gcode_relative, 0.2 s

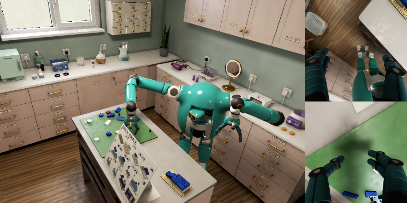R 367 -476 83, -2 -5 -100, 40 -92 4, 56, tips 0 -37 146, 12 36 147, -12 36 146. L 399 183 266, 0 -1 -100, 0 -100 1, 126, tips 0 75 145, 12 -74 147, -12 -74 147. Base. Camera 1561 -2 1105, -84 -22 -50, -28 96 5

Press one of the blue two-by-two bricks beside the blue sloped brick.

T1 G91 G1 X-29.2 Y-47.7 Z0.0 A0.1 B-0.1 C-2.4 S56.3
